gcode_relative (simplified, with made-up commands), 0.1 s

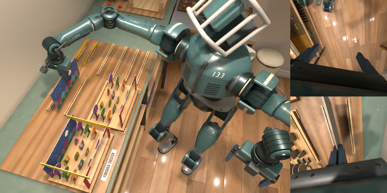R 463 -560 164, 0 -1 -100, 46 -89 0, 3. L 350 327 328, 0 0 -100, 0 100 0, 110. Base. Camera 754 224 1046, -45 -37 -81, -68 74 4

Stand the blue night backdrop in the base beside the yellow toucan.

T1 G91 G1 X-10.7 Y21.6 Z1.2 A0.0 B0.0 C0.0 S0.0
